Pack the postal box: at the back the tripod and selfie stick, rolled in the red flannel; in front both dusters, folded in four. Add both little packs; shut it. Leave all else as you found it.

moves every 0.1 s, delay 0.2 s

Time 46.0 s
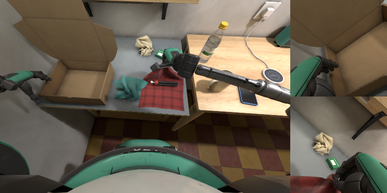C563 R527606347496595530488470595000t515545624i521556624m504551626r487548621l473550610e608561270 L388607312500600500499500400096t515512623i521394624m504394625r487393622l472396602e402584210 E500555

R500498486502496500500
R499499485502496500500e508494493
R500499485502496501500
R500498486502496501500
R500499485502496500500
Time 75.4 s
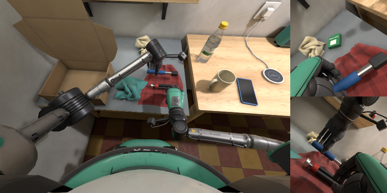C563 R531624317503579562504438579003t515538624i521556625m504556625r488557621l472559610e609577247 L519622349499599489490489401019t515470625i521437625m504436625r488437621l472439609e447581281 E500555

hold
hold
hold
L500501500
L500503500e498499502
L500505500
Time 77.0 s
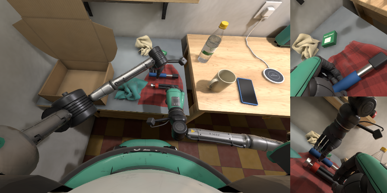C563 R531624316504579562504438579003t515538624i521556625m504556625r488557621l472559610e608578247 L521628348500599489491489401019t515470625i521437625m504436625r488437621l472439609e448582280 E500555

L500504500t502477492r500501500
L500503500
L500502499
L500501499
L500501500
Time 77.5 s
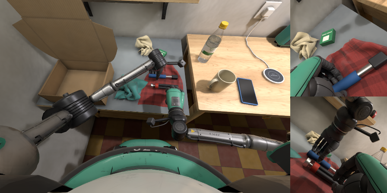C563 R531624316504579562504438579003t515538624i521556625m504556625r488557621l472559610e608578247 L521631349500599489491489401019t515470625i521437625m504436625r487436621l472439609e448582280 E500555

hold
hold
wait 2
Lt502479493i500511497m500504499
Lt501488496i500505498m500501499r500499500l500496500
Lt500500499i500497500m500496500r500495500l500491500
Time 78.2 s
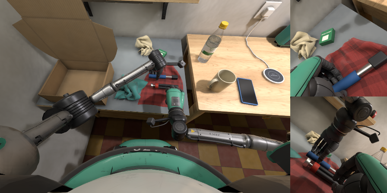C563 R531624316504579562504438579003t515538624i521556625m504556625r488557621l472559610e608578247 L521631348500599489491489401019t515470624i521436625m504436625r487436621l472439609e448582280 E500555

Lt500507500i500494500m500494500r500495500l500491500
Lt500508500i500495500m500495500r500494500l500492500
Li500496500
Lt500503500i500499500r500498500
hold
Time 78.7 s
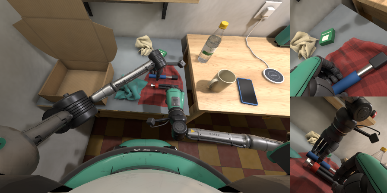C563 R531624316504579562504438579003t515538624i521556625m504556625r488557621l472559610e608578247 L521631349500599489491489401031t515476624i521430625m504430625r487430621l472429609e448582280 E500555

hold
Lt500499500
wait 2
L500494500
L500489500
L499486500500500501500
L499487500
L499489500
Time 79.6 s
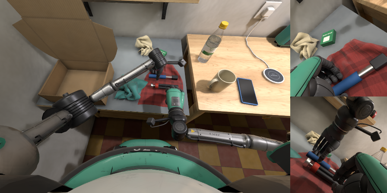C563 R531624316504579562504438579003t515538624i521556625m504556625r488557621l472559610e608578247 L521629349500599489491489401032t515476624i521430625m504429625r487429621l472428609e448582280 E500555

L499490500500501500500
L496491499502505500500
L492492498503510499500
L487493496503512499500
L483492495503512499500
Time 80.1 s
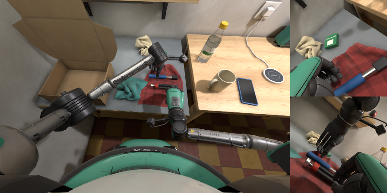C563 R531624316504579562504438579003t515538624i521556625m504556625r488557621l472559610e608578247 L520623349499600491488491401032t515476624i521430625m504429625r487429621l472428609e446581281 E500555

L478494494503511499500e468499494
L475494493503511499500
L472495492503512499500
L472496492503511499500
L482498495502507500500
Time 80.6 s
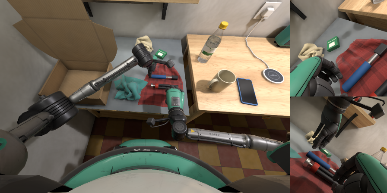C563 R531624317504579562504438579003t515538624i521556625m504556625r488557621l472559610e608578247 L510620346499600497467497406032t515476624i521430625m504429625r487429621l472428609e431581278 E500555

L493499498
hold
hold
L498503499t500498500i500503500m500502500r500503500l500503500
L495506497t500496500i500505500m500504500r500505500l500505500
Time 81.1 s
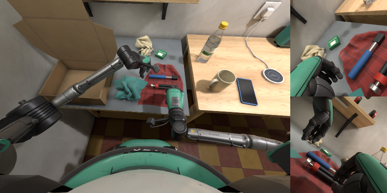C563 R531624317504579562504438579003t515538624i521556625m504556625r488557621l472559610e608578247 L502619344499600501457500410032t515476624i521430625m504429625r487429621l472428609e421581274 E500555

L493508497i500505500m500504500l501505500
L493508497t500496500i500505500m500505500r500505500l501505500
L494508497499500499500t500497500i500505500m500504500r500505500l500505500
L494508496t500497500i500505500m500505500r500505500l500505500
L493508497t500497500i500506500m500505500r500505500l500505500
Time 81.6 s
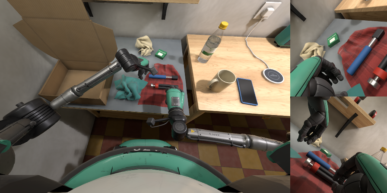C563 R531624317504579562504438579003t515538624i521556625m504556625r488557621l472559610e608578247 L500622343499600500457500410023t515473624i521435625m504434625r487434621l473433609e419582272 E500555

L494508497t499497500i500505500m500505500r500505500l500505500
L494508497500499500500t499496500i500504500m500505500r500505500
L494508497t500496500m500504500r500503500
L496504498t500496500
L499501499t500498500m499500500
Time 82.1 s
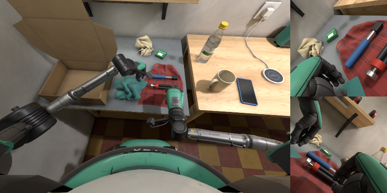C563 R531624317504579562504438579003t515538624i521556625m504556625r488557621l472559610e608578247 L496627341500600499457500409011t515468624i521443626m504441625r487442622l472441609e416582269 E500555

Lt500495499i500503499m500501500
Lt500499500i500500499
Lt500497499i500502499
L500502500t501493498i499503499m500502499
L500503500t501488496i499506498m500503498
L500504499t501490497m500503499
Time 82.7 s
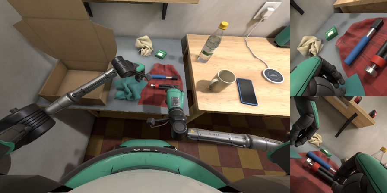C563 R531624317504579562504438579003t515538624i521556625m504556625r488557621l472559610e608578247 L495628341500600499458500409003t515463624i521445625m504444625r487443622l472441609e416583269 E500555

L500504499t499505502i501497501m500498501
L499504500t500506502
L499504500
L499504500
L500504500
